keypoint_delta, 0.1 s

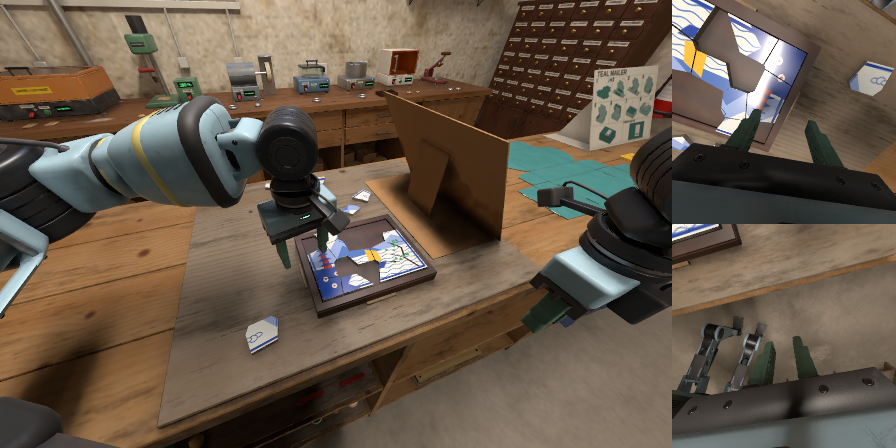R 272 285 140, 0 100 0, 94 0 34, 25. L -58 314 277, -1 100 3, -86 1 -51, 62. Base. Head 10 41. Camera 388, 0 66 75, 100 0 0

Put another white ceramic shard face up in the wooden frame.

R500500500 L476501453495499508505500488 B500500500
